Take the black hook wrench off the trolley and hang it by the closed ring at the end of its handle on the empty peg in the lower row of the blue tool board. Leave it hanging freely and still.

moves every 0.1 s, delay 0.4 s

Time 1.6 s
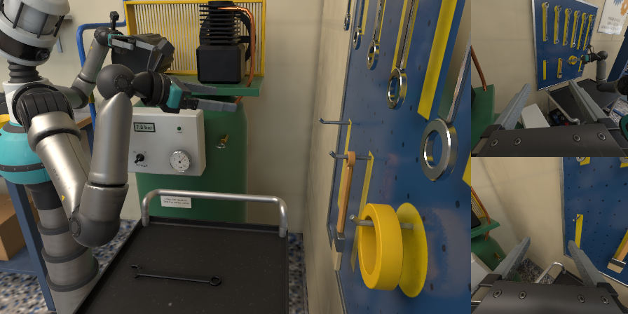C524 R496540431579526556551522417080e434588381 L424520535577512438439488422080e342570568

hold
R502503502500500501500
R505508505501500503500
R511516511502500507500
R518524518502500512500
R521529522501499515500
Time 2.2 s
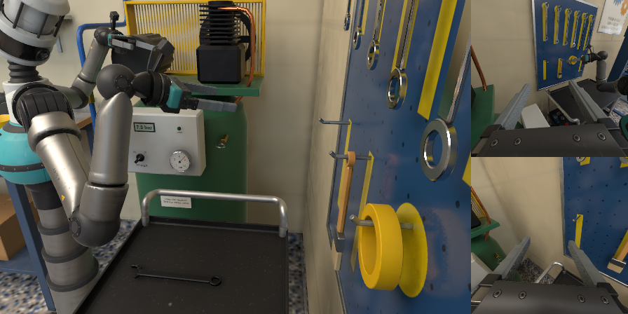C524 R496540432579526556551522417080e434588381 L424520535577512438439488422080e342570568

R521531523501500517500
R520530522500501518500
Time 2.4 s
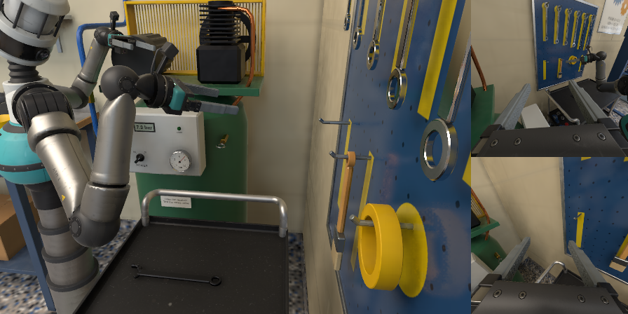C524 R497543433578528556551524417080e434588381 L424520535577512438439488422080e342570568

R518530520498502518500
R515529517496502517500
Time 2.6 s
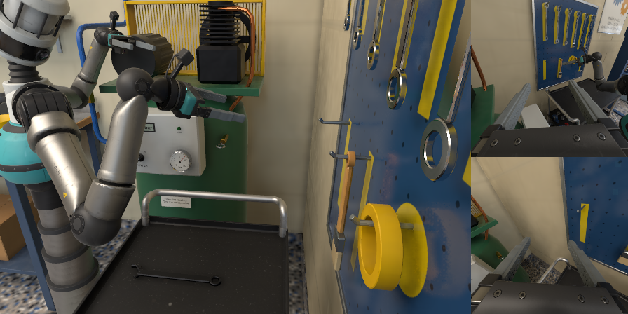C524 R502549438575535557548530418080e435587380 L424520535577512438439488422080e342570568

R512528515495502516500
R509527511493503516500
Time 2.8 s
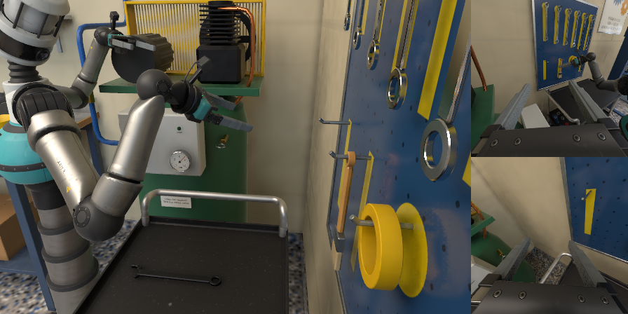C524 R506556443569545557543537418080e437584380 L424520535577512438439488422080e342570568

R505527507492504515500
R502527500490505513500e510468500
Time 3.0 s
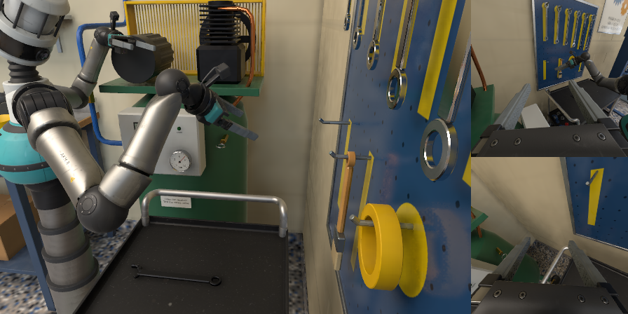C524 R510562447563555554537541416080e440579379 L424520535577512438439488422080e342570568

R500527495488505512500e512486509
R498526493487505510500e513502515
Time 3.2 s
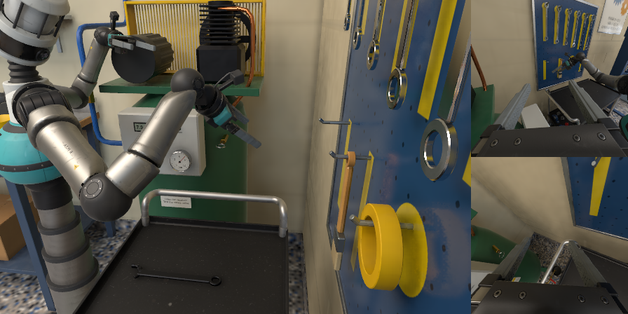C524 R512569450557565551530541414080e443572378 L424520535577512438439488422080e342570568

R495526493486505508500
R492526489484505506500
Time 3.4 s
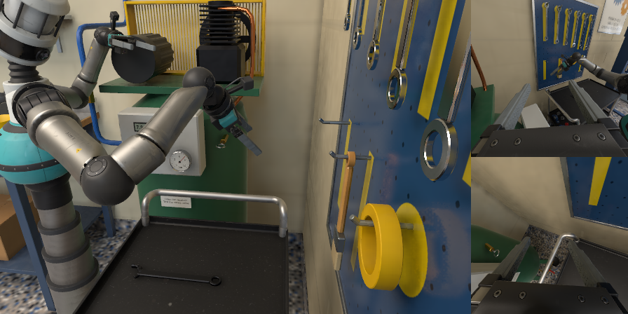C524 R513575451550575544523538410080e446563377 L424520535577512438439488422080e342570568

R490527484483505505500
R488530479483505504500
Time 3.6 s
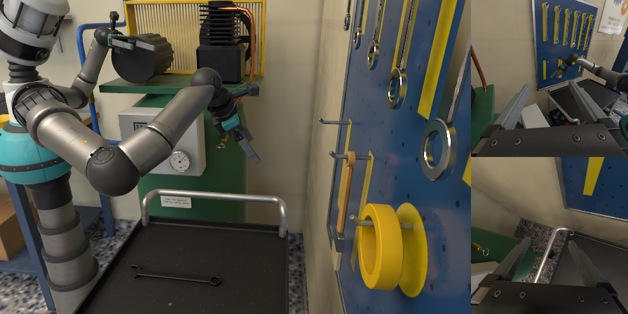C524 R513581449545582534516530406080e449559379 L424520535577512438439488422080e342570568

R486532475484505502500
R482535470485505500500
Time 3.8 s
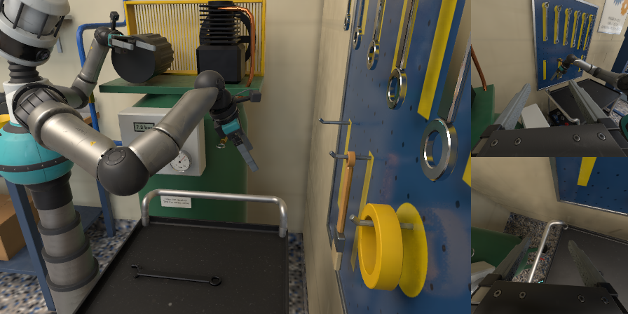C524 R512587448542588523511520403080e451561383 L424520535577512438439488422080e342570568

R480536467487505499500
R479535466491505499500
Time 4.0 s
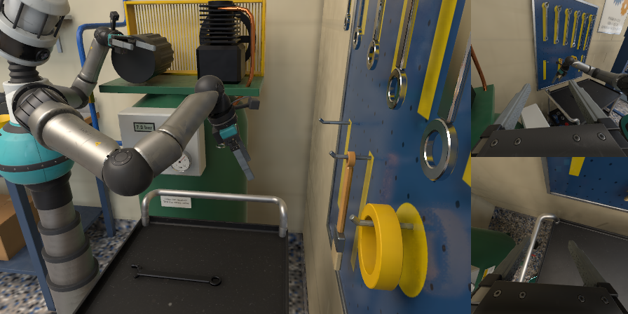C524 R510593444539591510507508401080e453563385 L424520535577512438439488422080e342570568

R477532467495504499500
R475531468498504498500
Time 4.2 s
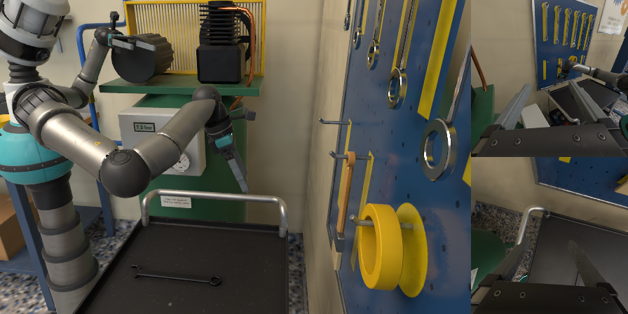C524 R506600438539592498503496400080e452563384 L424520535577512438439488422080e342570568

R474529469501504499500
R472529468504503500500
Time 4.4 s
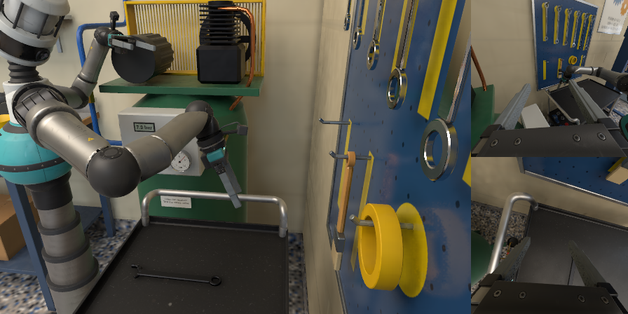C524 R502608430539591488499487401080e449560379 L424520535577512438439488422080e342570568

R472527468506503499500
R473523470508504499500
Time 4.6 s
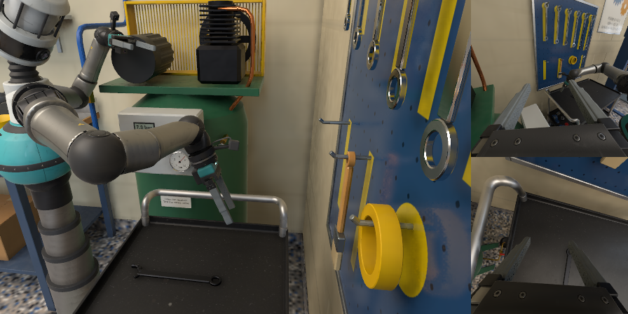C524 R496615423540590484496484401080e445550374 L424520535577512438439488422080e342570568

R476520473508503500500
R480516479507502501500
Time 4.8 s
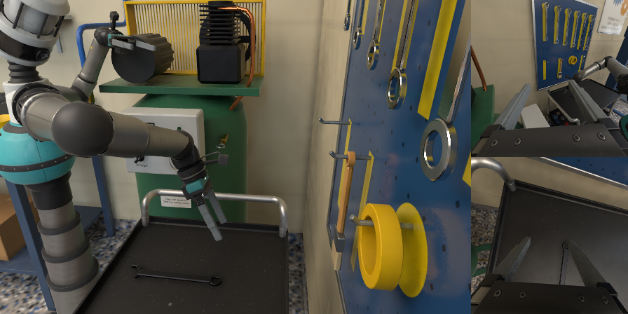C524 R490622416540590484493485401080e442538372 L424520535577512438439488422080e342570568

R484510486505501502500
R491505493
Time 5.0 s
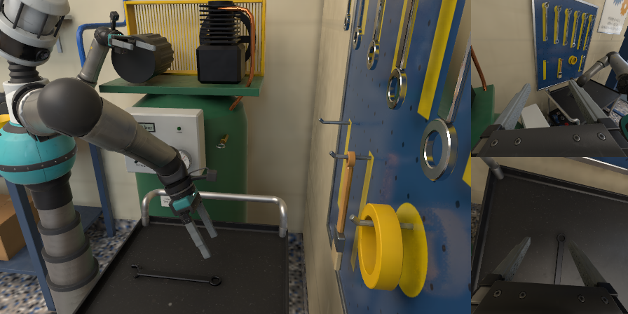C524 R484628409540591487490490401080e439529372 L424520535577512438439488422080e342570568

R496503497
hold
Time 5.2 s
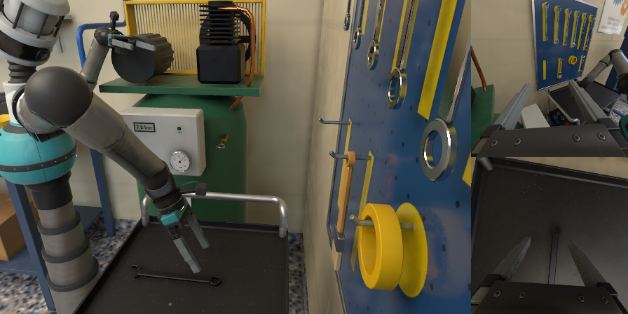C524 R479632403540591492488496401080e436524371 L424520535577512438439488422080e342570568

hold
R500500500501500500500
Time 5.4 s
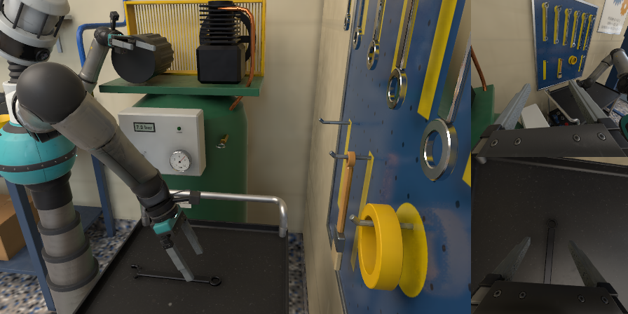C524 R476633401539592494487499401080e434523371 L424520535577512438439488422080e342570568

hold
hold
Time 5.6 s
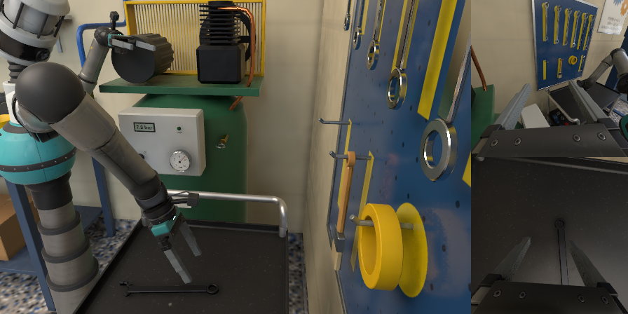C524 R475634400539592495487499401080e434523370 L424520535577512438439488422080e342570568

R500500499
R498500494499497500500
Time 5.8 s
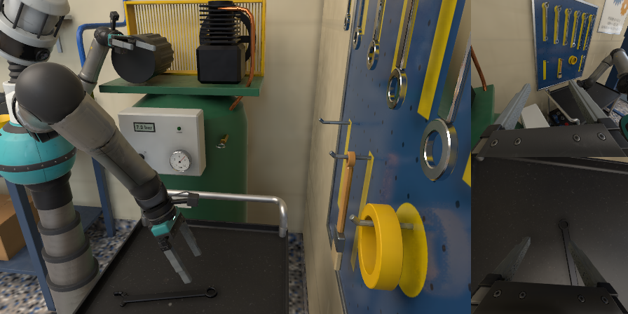C524 R475634400538592495487500401080e434523370 L424520535577512438439488422080e342570568

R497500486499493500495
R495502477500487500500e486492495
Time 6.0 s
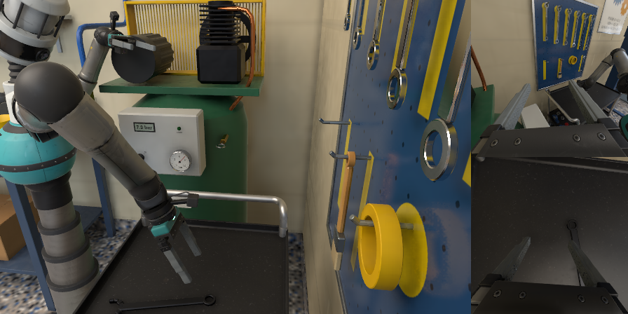C524 R475634400539592495487500401080e433523370 L424520535577512438439488422080e342570568

R492506472500484500470e480497489
R493514477500487500500e483510486
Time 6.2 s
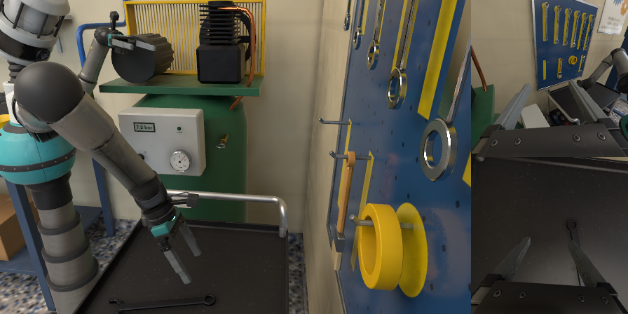C524 R475634400539592495488500401080e433522370 L424520535577512438439488422080e342570568

R495521486500492500475e491521487
R498518494e496519491
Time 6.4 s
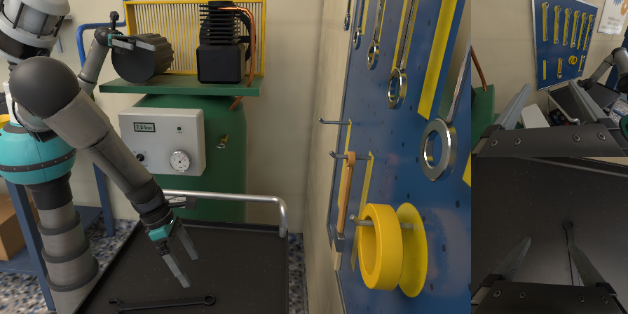C524 R474634396539592498495500400075e432521370 L424520535577512438439488422080e342570568

R500511498500499500492e500512496
R499507501500500501500e499508497
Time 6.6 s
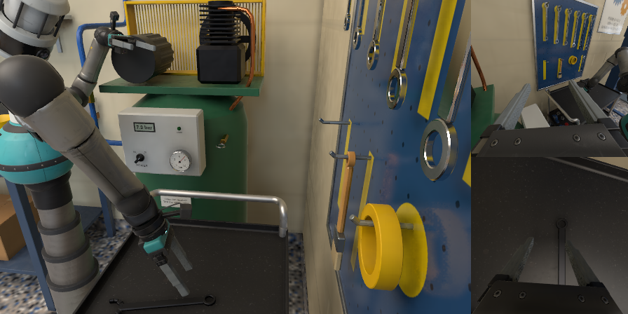C524 R472636390539592502507500400062e428520368 L424520535577512438439488422080e342570568

R499508501
hold
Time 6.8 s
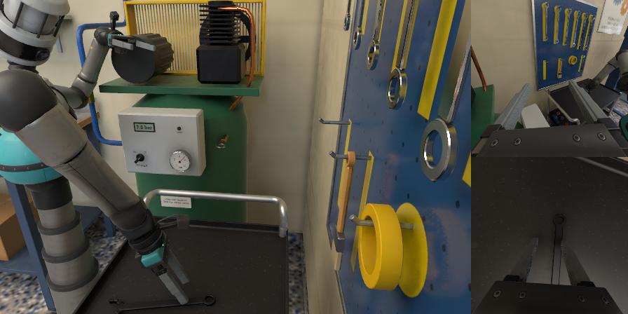C524 R472641387539592505512500401044e425524365 L424520535577512438439488422080e342570568

hold
hold
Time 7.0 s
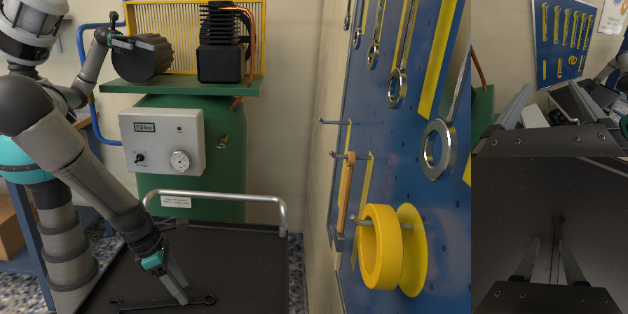C524 R472641387540592504512499401040e425526364 L423520536577512438439488422080e342570568

R499502501
R499497500
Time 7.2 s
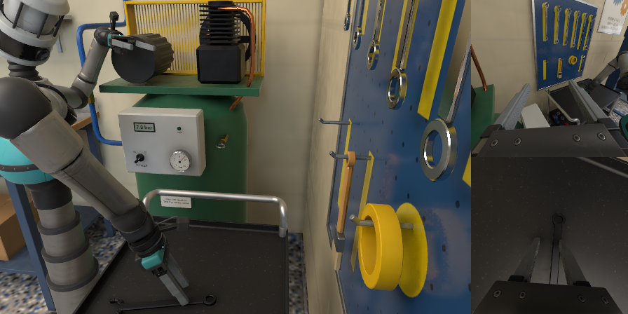C524 R472641387540592504512499401040e424527363 L423520536577512438439488422080e342570568

R499492493e492492499
R499489487e488491498
R499499489e491501496
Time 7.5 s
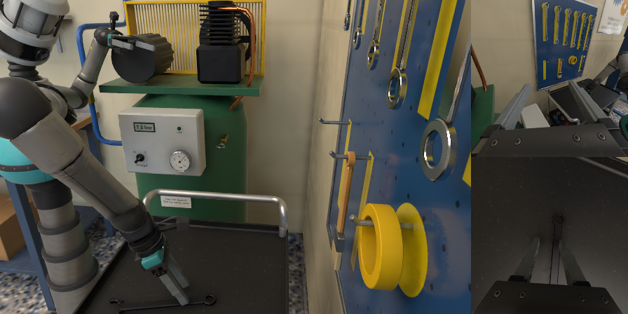C524 R472641387540592503512498401040e424527363 L423520536577512438439488422080e342570568

R500511495e496513494
R500512498
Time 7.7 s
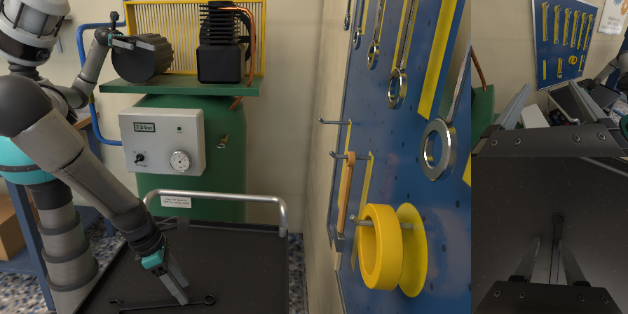C524 R472640387539592504512500401040e424526364 L424520535577513438439488422080e342570568

R500507499
R499503500
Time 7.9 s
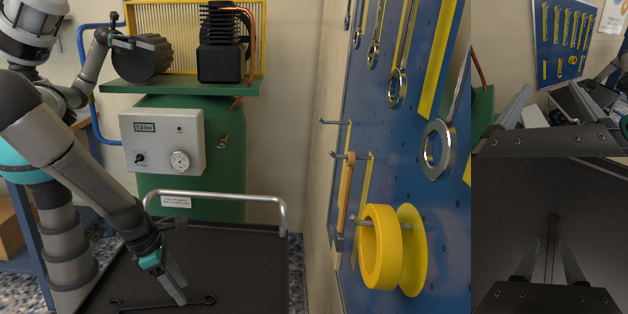C524 R472638384539592504512500401040e421524363 L424520535577512438439488422080e342570568

Re495505497
R500501500
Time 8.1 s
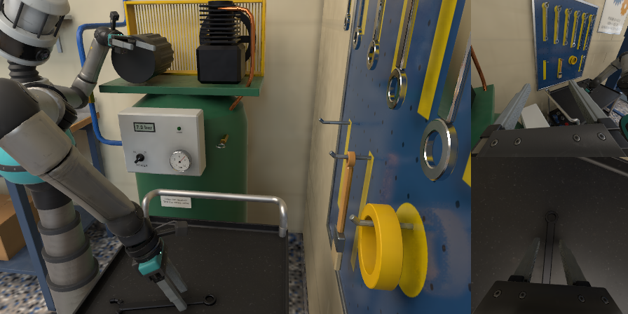C524 R472641383539592505512500401040e420527362 L424520535577512438439488422080e342570568

hold
hold
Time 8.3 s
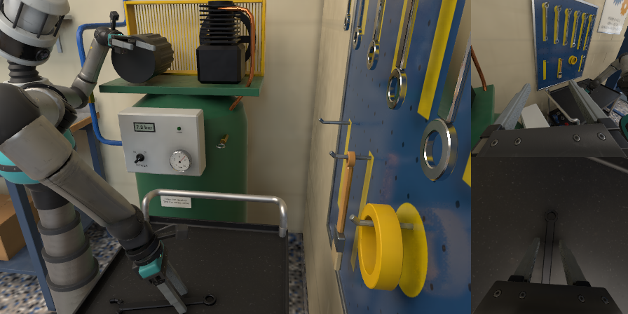C524 R471642383539592505512500401040e420528361 L424520535577512438439488422080e342570568

hold
R500500500500500500460
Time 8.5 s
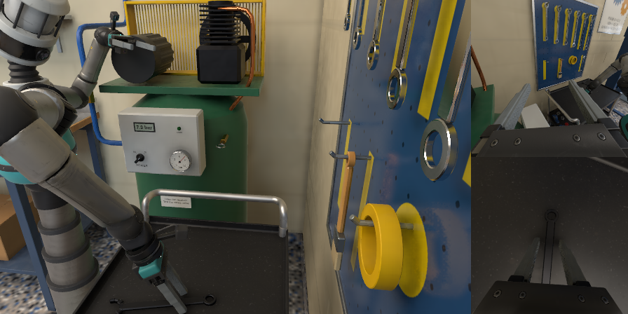C524 R471642383539592505512500401040e419529361 L424520535577512438439488422080e342570568

hold
hold
hold
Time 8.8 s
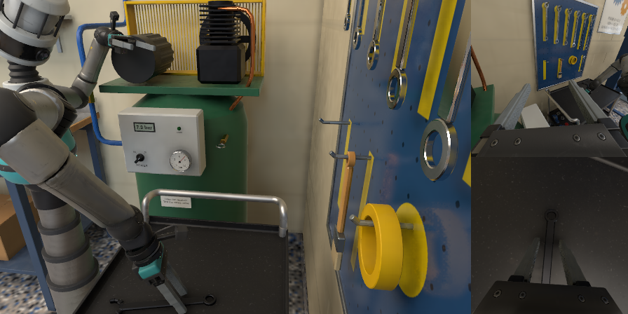C524 R471643383539592505512500401040e419530360 L424520535577512438439488422080e342570568

hold
hold
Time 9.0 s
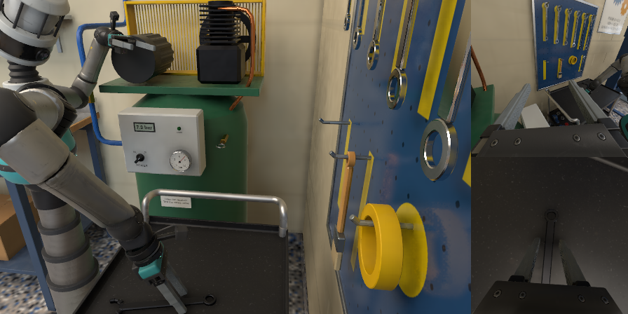C524 R471643383539592505512500401035e419530360 L424520535577512438439488422080e342570568

R500499500
R500493500499501500500
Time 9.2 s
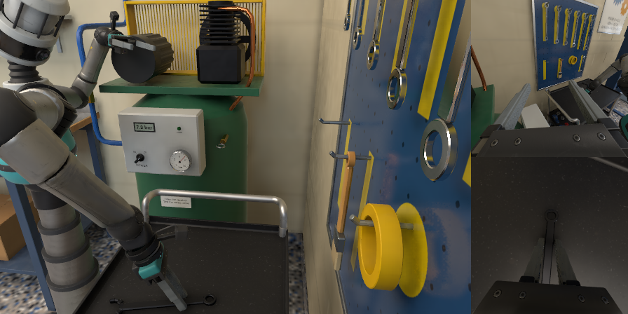C524 R471643383539592505512500401018e419530360 L424520535577512438439488422080e342570568

R501485501
R509476506503499499500
R520470512509497496500
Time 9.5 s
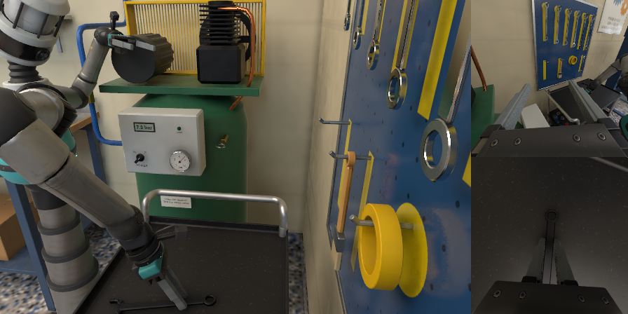C524 R471642383539592505512500401017e419530360 L424520535577512438439488422080e342570568

R531470517514495492500
R539474520518494489500
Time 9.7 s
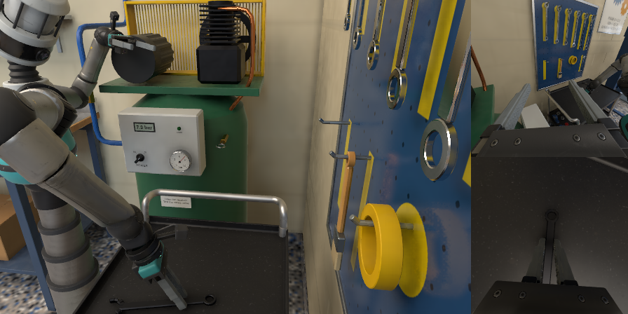C524 R472641383539592504511500401017e418529360 L424520535577512438439488422080e342570568

R541476521519493488500
R540477522519494488500e507512498
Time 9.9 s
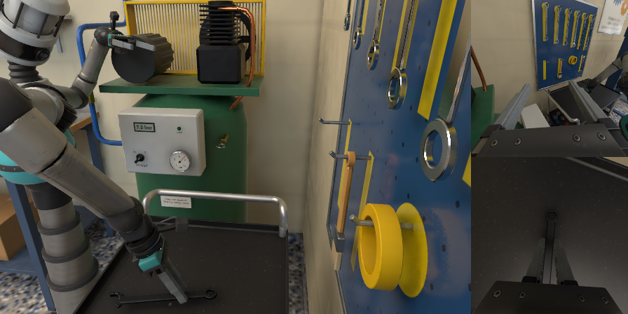C524 R473636384540592506512501401017e418525362 L424520535577512438439488422080e342570568

R540476523519495486500e504521494
R538476523518496485500e504526493
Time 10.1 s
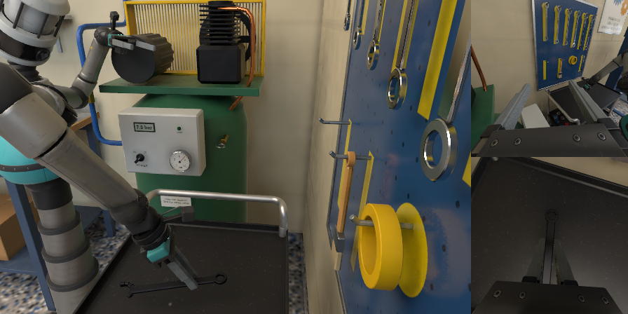C524 R480630388544588516515511402017e418521363 L424520535577512438439488422080e342570568

R538475524517497484500e503529493
R537475524516499483500
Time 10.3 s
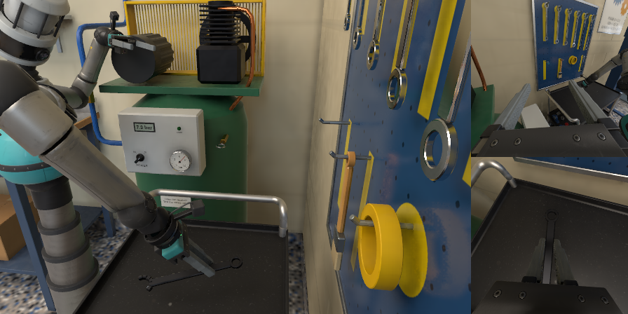C524 R489625392551580531522523405017e421521364 L424520535577512438439488422080e342570568

R535475524514501481500
R533474525511504479500
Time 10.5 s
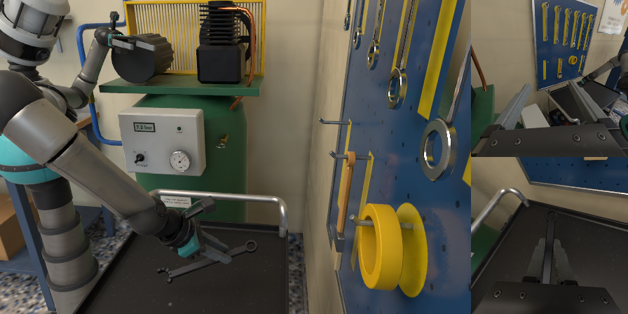C524 R498620397557569544528534410017e422526363 L424520535577512438439488422080e342570568

R531473525507507479500
R528472526504509480500
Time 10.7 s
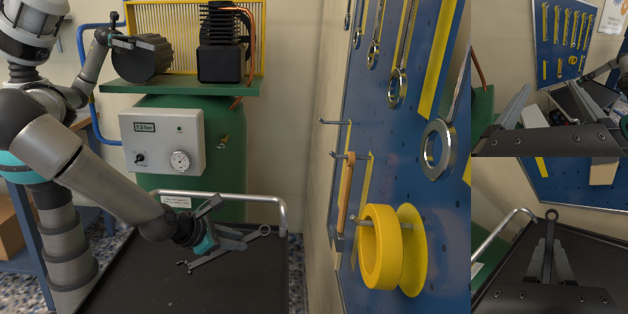C524 R506614402563555554535542416017e423532361 L424520535577512438439488422080e342570568

R523472525501511482500
R519473523498512485500
